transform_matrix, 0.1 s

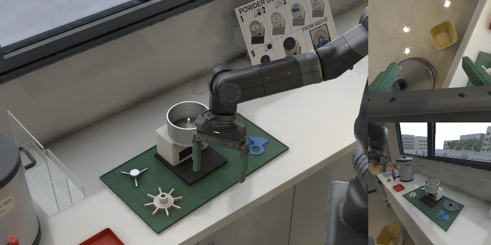R 453 173 324, -1 38 -92, 95 -28 -12, 110. Camera 276 1210 1367, 18 -74 -64, -98 -21 -4
matrix: 0.308 0.951 -0.008 0.453 0.881 -0.282 0.381 0.173 0.360 -0.124 -0.925 0.324; gripper: 0.110

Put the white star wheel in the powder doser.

matrix: 0.312 0.950 -0.007 0.459 0.879 -0.286 0.380 0.169 0.359 -0.125 -0.925 0.320; gripper: 0.070
